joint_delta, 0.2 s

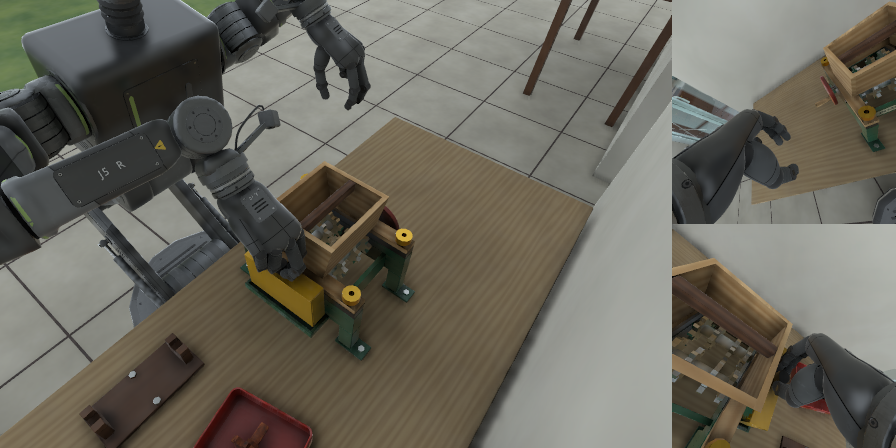R joints 116 38 -90 117 67 -87 79, 507 -107 954, 5 -3 -100, 100 0 5, 13, tips 15 32 124, 23 58 125, 7 61 125, -10 44 56, -22 42 51. L joints 152 62 -102 141 94 -91 86, 356 216 1017, 0 0 -100, -99 -17 0, 38, tips 15 -20 124, 24 -74 126, 6 -74 125, -10 -40 66, -22 -39 60. Torso joints 177. Base. Camera 781 -344 1455, -39 53 -76, 78 62 3

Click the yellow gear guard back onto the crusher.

R497501497506492500504487t502520493i498491496m499490496r500499500l500500500 L500500500500500500500499t500500500i500500500m500500500r500500500l500500500 B500500500
